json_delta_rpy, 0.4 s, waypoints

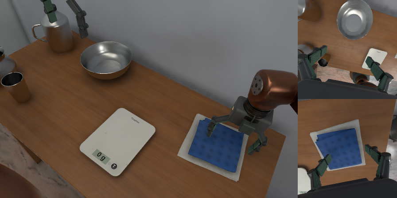R 690 -191 46, -1 6 -100, 17 -98 -6, 124. L 612 411 267, 0 0 -100, 0 -100 0, 138. Camera 237 -173 664, 54 37 -75, 58 -81 3

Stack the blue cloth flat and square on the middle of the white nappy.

{"right": {"position": {"x": 0.1, "y": 1.8, "z": 87.6}, "rotation": {"roll": -3.6, "pitch": -0.6, "yaw": 0.2}}, "left": {"position": {"x": -0.4, "y": 0.5, "z": 0.2}, "rotation": {"roll": 0.0, "pitch": -0.1, "yaw": 0.0}}}
